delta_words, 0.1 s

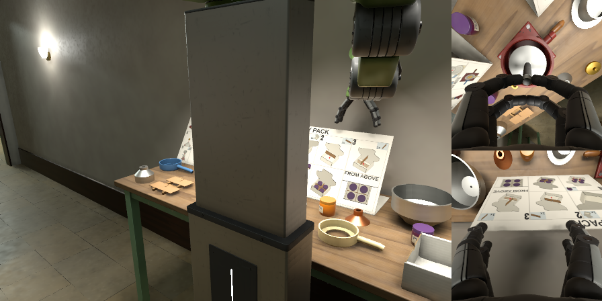R 507 255 1252, 0 100 0, -76 0 65, 126, tips 18 -74 147, 18 74 147, -18 74 147, -18 -74 147. L 47 347 1356, -1 100 1, 7 1 -100, 10, tips 18 13 131, 18 -13 131, -18 -6 129, -18 6 129. Base. Camera 1344, -1 27 96, 100 3 0

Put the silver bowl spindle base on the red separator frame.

R near 1 tipaway 0 L down 2 tipaway 0 close 10t500488493i500519487m500516489r500484489 B500500500
